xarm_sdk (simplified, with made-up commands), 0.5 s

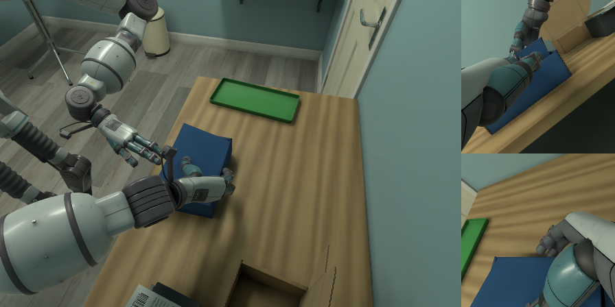R 752 -45 899, -28 81 -51, 91 7 -40, 91, tips 20 3 153, 30 113 154, 6 116 155. L 532 -14 815, 47 -13 -87, -84 23 -48, 32, tips 72 -128 92, 37 -177 119, 7 -183 132. Base. Camera 915 -472 1529, -14 61 -78, 97 22 0
right.set_servo_cartesian([752.3, -45.2, 899.1, -142.2, -49.5, 63.6])
right.set_gripper_position(653)
right.move_thumb(20.1, 2.8, 153.3)
right.move_index(30.2, 113.4, 154.5)
right.move_middle(6.3, 115.8, 154.6)
left.set_servo_cartesian([531.7, -14.2, 815.3, -151.0, -0.2, -105.2])
left.set_gripper_position(228)
left.move_thumb(72.1, -127.9, 91.7)
left.move_index(37.3, -177.0, 119.5)
left.move_middle(6.7, -183.4, 132.0)
base.move(0.0, 0.0, 0.0)

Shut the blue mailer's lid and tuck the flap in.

right.set_servo_cartesian([743.6, -43.5, 887.8, -154.0, -52.6, 72.8])
right.set_gripper_position(649)
right.move_thumb(18.4, 1.2, 152.7)
right.move_index(30.2, 113.6, 154.5)
right.move_middle(5.3, 111.5, 155.1)
left.set_servo_cartesian([497.4, -13.3, 860.7, -151.9, 0.2, -105.4])
left.set_gripper_position(252)
left.move_thumb(72.2, -127.8, 91.8)
left.move_index(37.1, -176.1, 120.3)
left.move_middle(6.6, -190.4, 125.0)
base.move(0.1, 0.0, 0.0)
